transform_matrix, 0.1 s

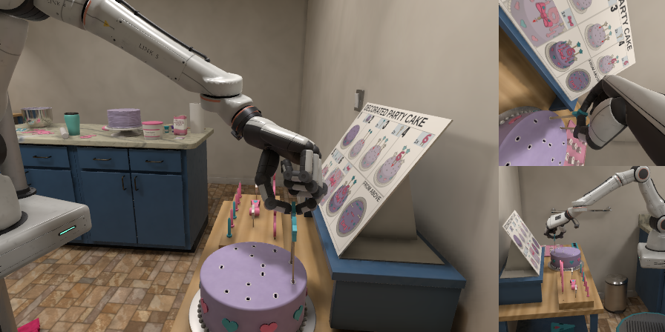R 747 145 1066, 21 -45 -87, 96 26 10, 0, tips 24 52 155, 26 78 157, 9 62 100, -14 57 89, -30 57 80. Camera 827 -350 1306, -32 91 -28, 94 33 2
matrix: -0.177 0.961 0.213 0.747 0.855 0.257 -0.450 0.145 -0.487 0.103 -0.868 1.066; gripper: 0.000; thumb: 0.024 0.052 0.155; index: 0.026 0.078 0.157; middle: 0.009 0.062 0.100; ring: -0.014 0.057 0.089; little: -0.030 0.057 0.080

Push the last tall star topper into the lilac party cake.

matrix: -0.177 0.961 0.213 0.747 0.855 0.257 -0.449 0.145 -0.487 0.103 -0.867 1.066; thumb: 0.024 0.050 0.155; index: 0.026 0.080 0.157; little: -0.030 0.056 0.081
